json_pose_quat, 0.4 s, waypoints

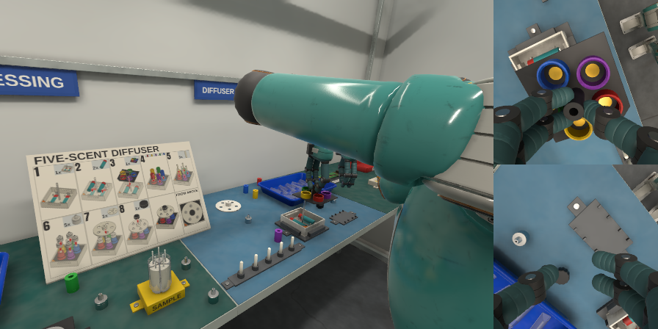R 444 -321 131, 0 0 -100, -75 66 0, 29, tips 0 -24 145, 12 22 146, -12 22 146. L 409 -84 175, 4 -5 -100, -88 46 -5, 5, tips 0 13 145, 12 -10 147, -12 -9 146. Base. Camera 17 524 436, 73 -62 -28, -63 -77 5
{"right": {"position": [0.444, -0.321, 0.131], "rotation": [0.001, 0.411, -0.911, 0.001], "gripper": 0.029, "thumb": [0.000, -0.024, 0.145], "index": [0.012, 0.022, 0.146], "middle": [-0.012, 0.022, 0.146]}, "left": {"position": [0.409, -0.084, 0.175], "rotation": [0.003, -0.517, 0.855, -0.030], "gripper": 0.005, "thumb": [0.000, 0.013, 0.145], "index": [0.012, -0.010, 0.147], "middle": [-0.012, -0.009, 0.146]}, "base": [0.000, 0.000, 0.000]}

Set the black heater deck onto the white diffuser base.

{"right": {"thumb": [0.000, -0.025, 0.146]}, "left": {"position": [0.457, -0.108, 0.167], "rotation": [0.010, -0.517, 0.855, -0.030], "gripper": 0.000, "thumb": [0.000, -0.007, 0.135], "index": [0.012, 0.007, 0.139], "middle": [-0.012, 0.006, 0.139]}}
